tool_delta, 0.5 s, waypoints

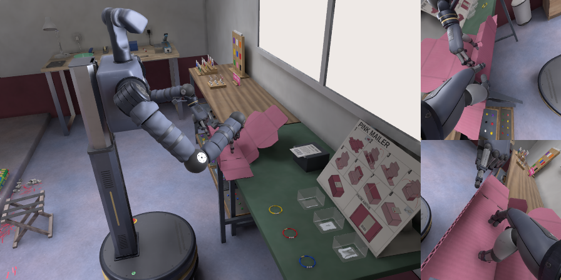R 54 804 1416, 0 100 1, -15 -1 99, 70, tips 15 2 124, 24 88 126, 6 87 125, -10 41 61, -21 40 55. L -105 779 1557, -5 100 5, -67 -7 74, 0, tips 25 -84 87, 29 -139 102, 5 -40 64, -10 -37 59, -21 -38 55. Base. Camera 1601, -3 47 88, 100 6 0

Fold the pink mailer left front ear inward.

R501497516501501500497t500504500i500500500m500501501r500500503l500499501 L530513532520499497500t501500500i498493492m500500500r500500499l500499500 B500500500
